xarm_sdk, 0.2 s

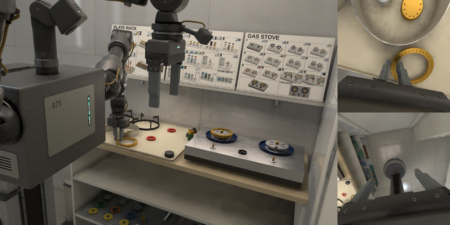R 450 -77 479, 0 0 -100, 0 -100 0, 110. L -60 593 24, 0 0 -100, 100 4 0, 21. Base. Camera 664 -644 631, -32 90 -30, 93 35 5
right.set_servo_cartesian([450.0, -76.6, 479.0, -180.0, 0.0, 0.0])
right.set_gripper_position(850)
left.set_servo_cartesian([-60.4, 592.7, 23.7, 179.9, 0.0, 92.2])
left.set_gripper_position(165)
base.move(0.0, 0.0, 0.0)

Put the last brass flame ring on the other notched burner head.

right.set_servo_cartesian([450.1, -76.3, 479.0, -180.0, 0.0, 0.0])
left.set_servo_cartesian([-60.5, 592.9, 23.7, 179.9, 0.0, 92.2])
left.set_gripper_position(3)
base.move(-0.2, 0.0, 0.0)
